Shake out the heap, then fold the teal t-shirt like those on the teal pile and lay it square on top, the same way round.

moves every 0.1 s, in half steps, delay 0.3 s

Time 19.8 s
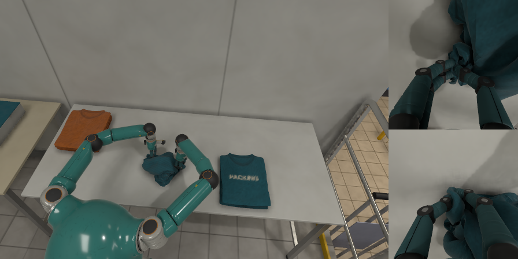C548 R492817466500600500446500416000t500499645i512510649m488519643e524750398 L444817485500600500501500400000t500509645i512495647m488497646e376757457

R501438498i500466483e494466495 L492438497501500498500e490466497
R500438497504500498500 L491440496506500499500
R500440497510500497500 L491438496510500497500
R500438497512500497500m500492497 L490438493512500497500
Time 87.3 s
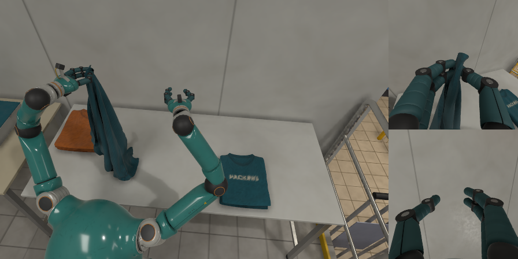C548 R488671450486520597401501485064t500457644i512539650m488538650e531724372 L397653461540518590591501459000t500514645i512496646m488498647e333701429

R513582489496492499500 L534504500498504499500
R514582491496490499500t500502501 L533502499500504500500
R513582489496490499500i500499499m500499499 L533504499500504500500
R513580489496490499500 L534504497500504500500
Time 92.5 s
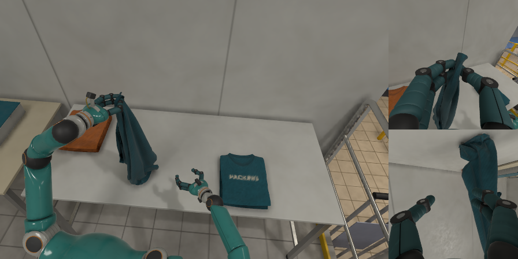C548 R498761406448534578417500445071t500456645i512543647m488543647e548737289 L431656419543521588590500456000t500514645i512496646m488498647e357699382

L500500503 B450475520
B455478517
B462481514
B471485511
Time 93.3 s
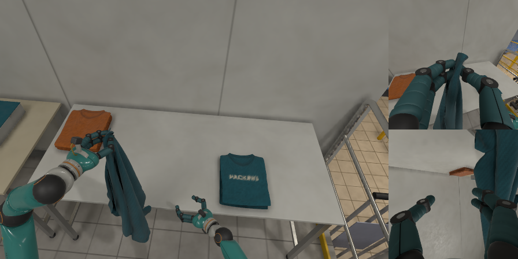C548 R499761373440534573423500436071t500456645i512543647m488543647e561737262 L431656379534520592594500465000t500514645i512496646m488498647e361699335

hold
hold
hold
hold
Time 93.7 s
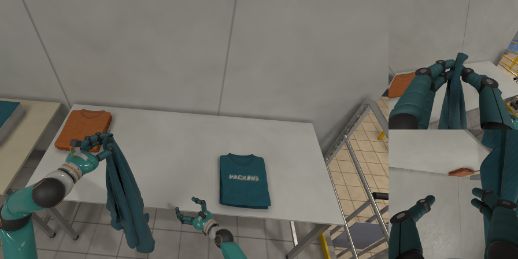C548 R499761373440534573423500436071t500456645i512543647m488543647e561737261 L431656379534521592594500466000t500514645i512496646m488498647e362699334

hold
hold
hold
hold
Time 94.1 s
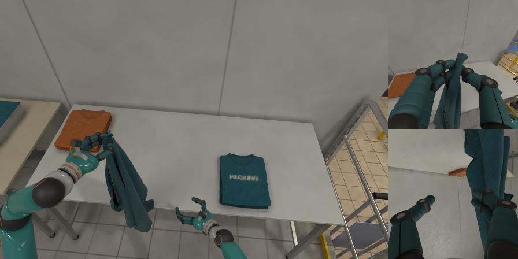C548 R499761373440534573423500436071t500456645i512543647m488543647e561737261 L431656379534521592594500465000t500514645i512496646m488498647e362699334

hold
hold
hold
hold
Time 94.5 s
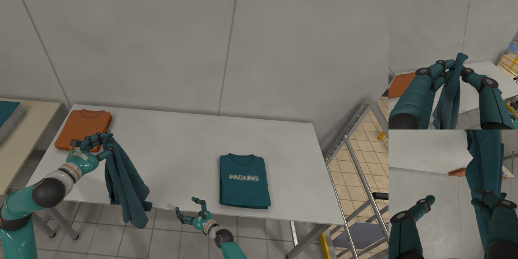C548 R499761373440534573423500436071t500456645i512543647m488543647e561737261 L431656379534521592594500466000t500514645i512496646m488498647e362699334

hold
hold
hold
hold
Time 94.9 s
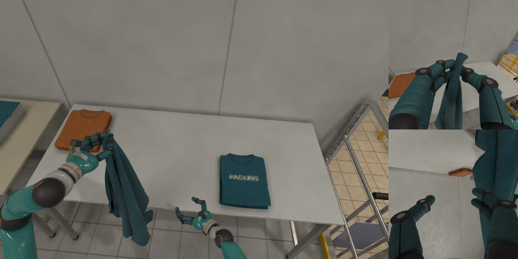C548 R499761373440534573423500436071t500456645i512543647m488543647e561737261 L431656379534521592594500466000t500514645i512496646m488498647e362699334

hold
hold
hold
hold
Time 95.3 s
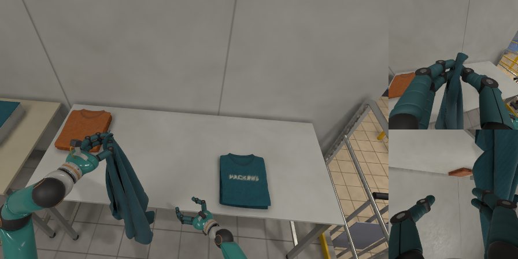C548 R499761373440534573423500436071t500456645i512543647m488543647e561737261 L431656379534521592594500466000t500514645i512496646m488498647e362699334

hold
hold
hold
hold
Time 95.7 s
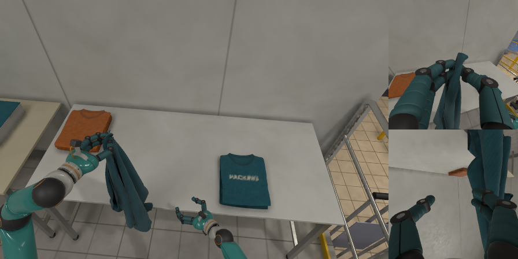C548 R499761373440534573423500436071t500456645i512543647m488543647e561737261 L431656379534521592594500466000t500514645i512496646m488498647e362699334

hold
hold
hold
hold
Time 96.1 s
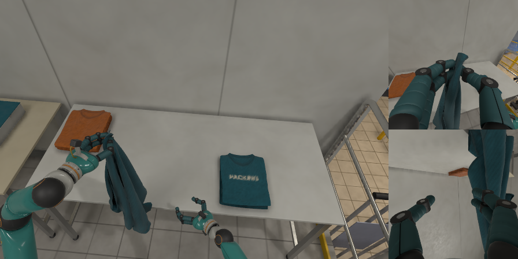C548 R499761373440534573423500436071t500456645i512543647m488543647e561737261 L431656379534521592594500466000t500514645i512496646m488498647e362699334

hold
hold
hold
hold
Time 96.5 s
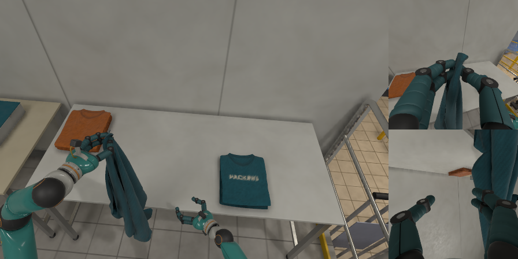C548 R499761373440534573423500436071t500456645i512543647m488543647e561737261 L431656379534521592594500465000t500514645i512496646m488498647e362699334

hold
hold
hold
hold
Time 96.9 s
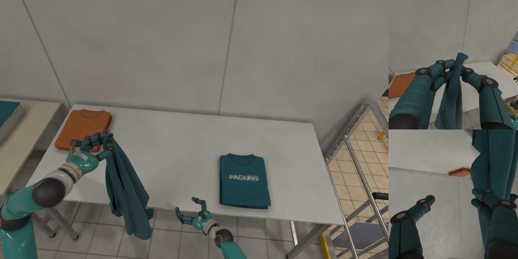C548 R499761373440534573423500436071t500456645i512543647m488543647e561737261 L431656379534521592594500466000t500514645i512496646m488498647e362699334

hold
hold
hold
hold
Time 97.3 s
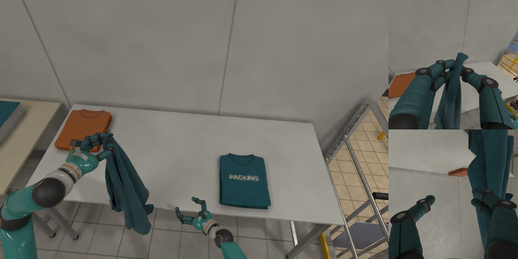C548 R499761373440534573423500436071t500456645i512543647m488543647e561737261 L431656379534521592594500466000t500514645i512496646m488498647e362699334

hold
hold
hold
hold
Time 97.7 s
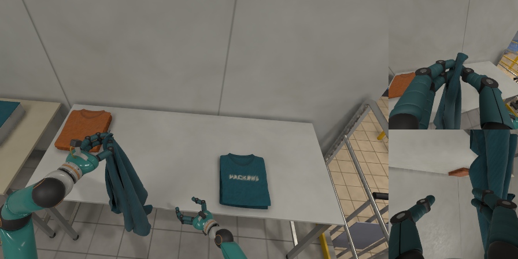C548 R499761373440534573423500436071t500456645i512543647m488543647e561737261 L431656379534521592594500466000t500514645i512496646m488498647e362699334

hold
hold
hold
hold
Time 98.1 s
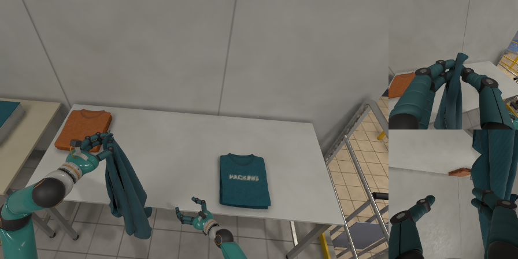C548 R499761373440534573423500436071t500456645i512543647m488543647e561737261 L431656379534521592594500466000t500514645i512496646m488498647e362699334

hold
hold
hold
hold
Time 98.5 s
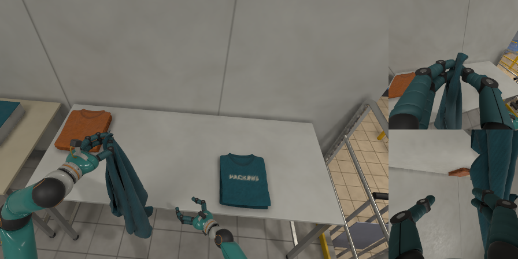C548 R499761373440534573423500436071t500456645i512543647m488543647e561737261 L431656379534521592594500466000t500514645i512496646m488498647e362699334

hold
hold
hold
hold
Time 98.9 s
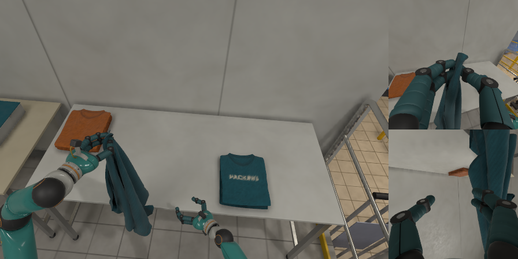C548 R499761373440534573423500436071t500456645i512543647m488543647e561737261 L431656379534521592594500466000t500514645i512496646m488498647e362699334

hold
hold
hold
hold
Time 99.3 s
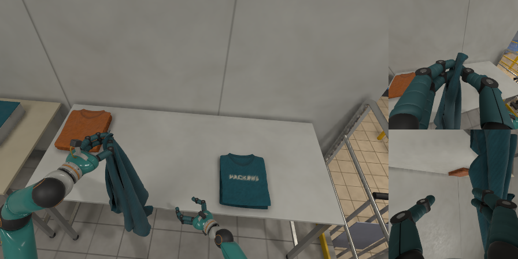C548 R499761373440534573423500436071t500456645i512543647m488543647e561737261 L431656379534521592594500466000t500514645i512496646m488498647e362699334

hold
hold
hold
hold
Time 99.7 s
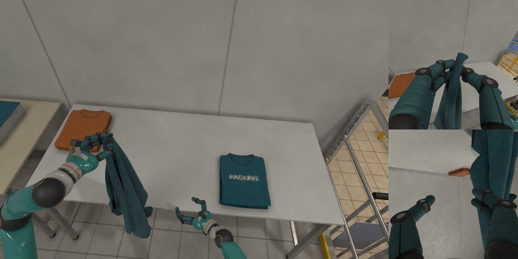C548 R499761373440534573423500436071t500456645i512543647m488543647e561737261 L431656379534521592594500466000t500514645i512496646m488498647e362699334

hold
hold
hold
hold
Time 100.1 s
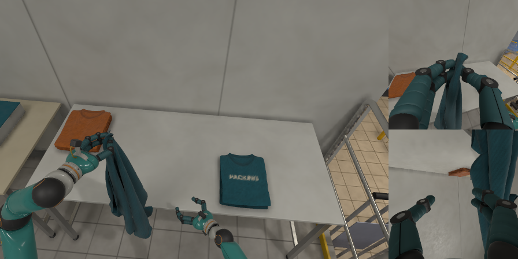C548 R499761373440534573423500436071t500456645i512543647m488543647e561737261 L431656379534521592594500466000t500514645i512496646m488498647e362699334

hold
hold
hold
hold
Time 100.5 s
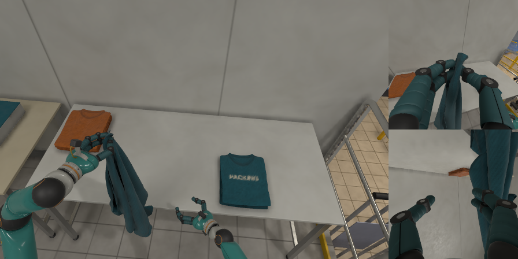C548 R499761373440534573423500436071t500456645i512543647m488543647e561737261 L431656379534521592594500466000t500514645i512496646m488498647e362699334

hold
hold
hold
hold
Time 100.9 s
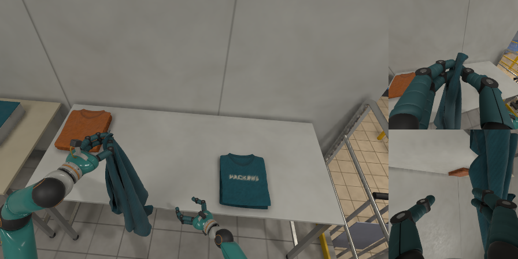C548 R499761373440534573423500436071t500456645i512543647m488543647e561737261 L431656379534521592594500466000t500514645i512496646m488498647e362699334

hold
hold
hold
hold
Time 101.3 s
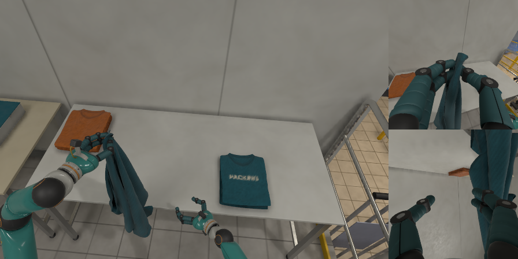C548 R499761373440534573423500436071t500456645i512543647m488543647e561737261 L431656379534521592594500466000t500514645i512496646m488498647e362699334

hold
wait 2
R491498499t500505500i500495500m500495500 L496498502500498500500
R481498496500498500500 L492498504502494501500
R470496493t500505500i500495500m500495500 L486498505503490500500
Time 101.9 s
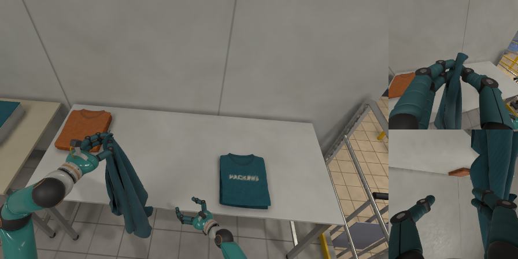C548 R499761373440534573423500436071t500456645i512543647m488543647e561737261 L431656379534521592594500466000t500514645i512496646m488498647e362699334

R465494494498498499500t500501500i500499500m500499500 L484498508503488500500
R462496495498496499500t500508499i500494499m500494499 L484496508503488500500
R462496495498496499500t500503500i500497500m500497500 L484496508503486500500
R461494492t500510499i500492499m500492499 L483498510504486501500
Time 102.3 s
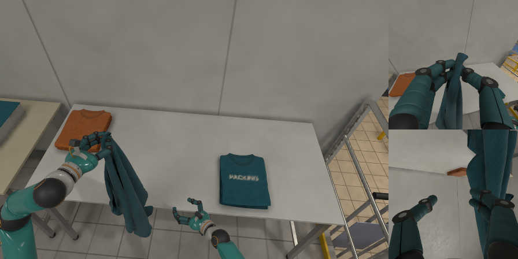C548 R493761372439534572424500435061t500461645i512539647m488539647e561736263 L428656380528519594596501472000t500514645i512496646m488498647e361698333

R461494492498496499500t500499500i500500501m500500501 L484498508504488501500
R462494495t500498500i500501500m500501500 L484496508503488500500
R460496493498496499500t500496501 L483496510503486500500
R460496493498496499500 L484498508503486500500
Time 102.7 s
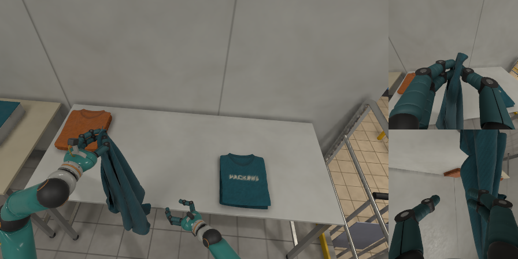C548 R485760370438536570426500433048t500468645i512533646m488533646e561735267 L425655382518517597598501481000t500514645i512496646m488498647e361698333

R460496493 L484496508504488501500
R461496492498496499500 L484496508504488501500
R461494492 L483498510503488500500
R460494493498496499500 L483498510503486500500
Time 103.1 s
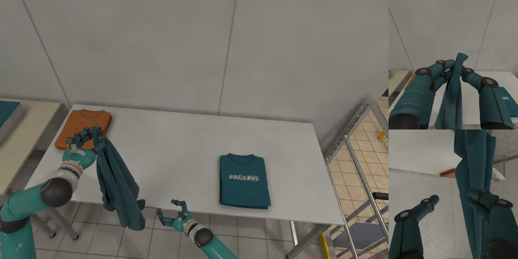C548 R477759369437537568427500432055t500464645i512535646m488535646e562736271 L421655384510515598599501490000t500514645i512496646m488498647e362697332

R460496493 L486498509503486500500
R460496493500496500500 L486496509503488500500
R460494493501496498500 L484496508504488501500
R462494495500498497500 L483496507504486501500
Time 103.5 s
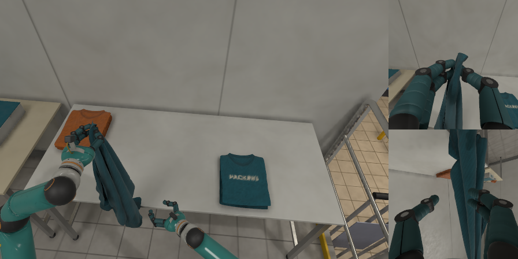C548 R468758367435538566429500430055t500464645i512536646m488535646e563740279 L417654386500512599600501500000t500514645i512496646m488498647e362697332

R461496492498498499500 L484498508503488500500
R461496492498496499500 L486498509503488500500
R461496492498496499500 L483496510503486500500
R460496493498496499500 L483496510503486500500
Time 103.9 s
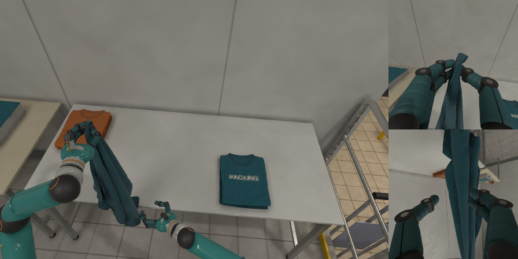C548 R459757366434539564430500428055t500464645i512536646m488536646e562747293 L413653388490510599599501510000t500514645i512496646m488497647e363696331

R460496493498496499500 L483498510504488501500
R460496493500496497500 L483498510504488501500
R463496493 L483496510503488500500
R463496493498498499500 L484496508503488500500
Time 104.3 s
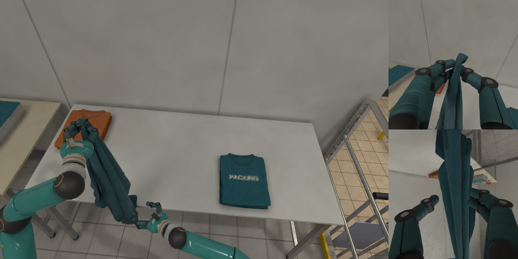C548 R451756364433540562432500426055t500464645i512536646m488536646e559750302 L410653390481508598598501519000t500514645i512496646m488497647e364696331

R461494492498496499500 L484496508502486501500
R460494493 L486498509502486501500
R463496493498496499500 L486498509504488501500
R469496495 L487498508504490501500
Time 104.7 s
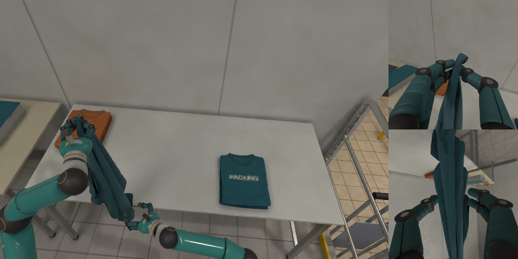C548 R442755363432542560434500425055t500464645i512536646m488536646e552752316 L405652393470506595596501530000t500514645i512496646m488497647e365696331

R476498495 L488498506503492500500m500525485
hold
R497500498
hold
